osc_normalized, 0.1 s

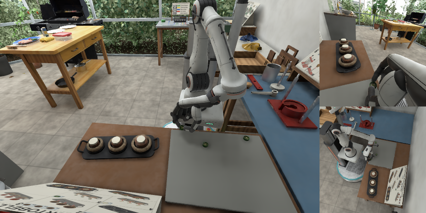R 402 -47 56, 38 -20 -90, -46 -89 0, 7, tips 24 44 155, 25 84 157, 9 61 96, -14 57 86, -30 57 77. Camera 890 -6 580, -75 -22 -63, -25 97 -3

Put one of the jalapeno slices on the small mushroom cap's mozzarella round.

[0.047, -0.104, 0.076, -0.009, 0.006, -0.036, 1.00, 0.005, 0.006, -0.006, 0.004, -0.007, -0.005, 0.000, 0.005, -0.009, -0.006, 0.001, -0.009, -0.002, 0.003, -0.007]
